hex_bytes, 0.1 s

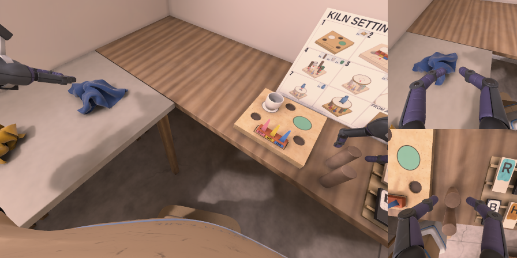R 426 386 194, 10 98 14, 82 0 -57, 56, tips 0 -37 146, 0 36 147. L -357 288 369, 26 67 70, 94 0 -35, 25, tips 0 21 146, 0 -21 146. Base. Camera 479, 0 83 56, 100 0 0

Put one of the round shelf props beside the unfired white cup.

7F68028288008008009CE80080F801800800800800800800800800800CC3800800800800800800800800800
